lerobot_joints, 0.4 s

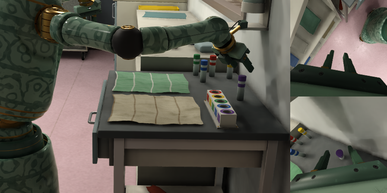R joints 102 75 -78 78 -99 55 -25, 684 -520 906, 73 14 -66, 19 -98 -1, 58. L joints 110 52 -68 137 -130 132 -53, 422 198 921, 17 0 -99, -99 0 -17, 30. Torso joints 152. Base. Camera -284 -1596 1258, 46 83 -32, 88 -48 3
{"right_j1.pos": 101.6, "right_j2.pos": 74.6, "right_j3.pos": -77.9, "right_j4.pos": 77.9, "right_j5.pos": -99.2, "right_j6.pos": 55.2, "right_j7.pos": -25.5, "right_grip.pos": 53, "left_j1.pos": 109.9, "left_j2.pos": 52.2, "left_j3.pos": -68.1, "left_j4.pos": 137.0, "left_j5.pos": -130.4, "left_j6.pos": 131.7, "left_j7.pos": -53.4, "left_grip.pos": 27, "t1.pos": 152.0, "forward.pos": 0.0, "left.pos": 0.0, "turn_left.pos": 0.0}

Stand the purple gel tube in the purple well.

{"right_j1.pos": 101.2, "right_j2.pos": 74.5, "right_j3.pos": -77.9, "right_j4.pos": 77.8, "right_j5.pos": -99.2, "right_j6.pos": 54.7, "right_j7.pos": -25.2, "right_grip.pos": 53, "left_j1.pos": 109.8, "left_j2.pos": 52.2, "left_j3.pos": -68.1, "left_j4.pos": 136.9, "left_j5.pos": -130.4, "left_j6.pos": 131.6, "left_j7.pos": -53.4, "left_grip.pos": 27, "t1.pos": 152.1, "forward.pos": 0.0, "left.pos": 0.0, "turn_left.pos": 0.0}
